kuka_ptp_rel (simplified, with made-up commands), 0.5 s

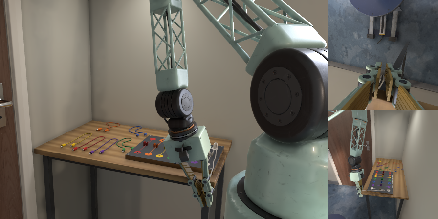R joints 45 55 142 -118 22 167, 257 -387 746, -30 -16 -94, 95 -5 -29, 9. Torso joints 162. Base. Camera 85 531 1284, 32 -91 -25, -94 -34 3

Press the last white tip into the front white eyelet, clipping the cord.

PTP_REL {A1 -3.50, A2 -3.23, A3 1.24, A4 13.75, A5 -2.20, A6 -10.96}
GRIP(0.4)
